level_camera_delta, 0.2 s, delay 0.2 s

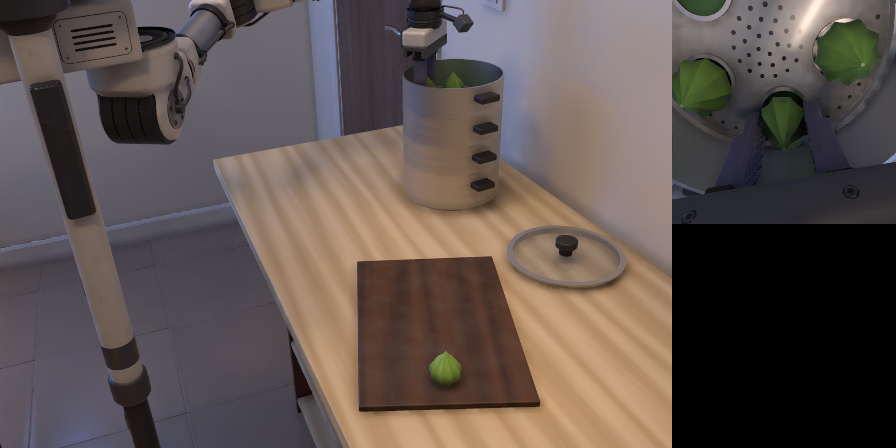R 150 432 1310, 1 100 0, -47 1 -88, 32. Base. Camera 644, -3 48 87, 100 6 0

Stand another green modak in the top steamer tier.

R500509500500500500520 B500500500
